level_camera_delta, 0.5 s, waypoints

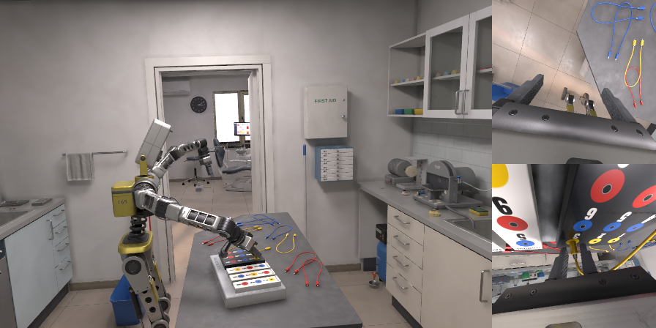R 19 590 1393, 53 71 45, -65 0 76, 23. L -238 391 2186, 24 97 4, 26 -2 -97, 110. Base. Camera 679, -1 15 99, 100 4 0

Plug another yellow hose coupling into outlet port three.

R492486494499500500500 L500501500499500500500 B500500500
